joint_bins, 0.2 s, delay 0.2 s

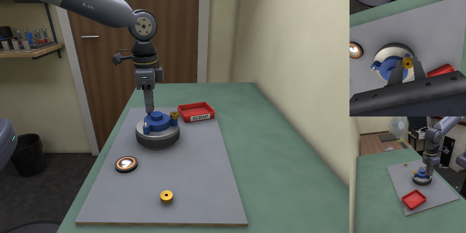R joints 3 46 70 0 64 13, 594 -25 95, 1 0 -100, 27 96 0, 24. Torso joints 480. Camera 496 -612 365, 25 85 -46, 95 -30 -3

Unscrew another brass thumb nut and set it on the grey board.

128 128 127 129 129 45 27 128
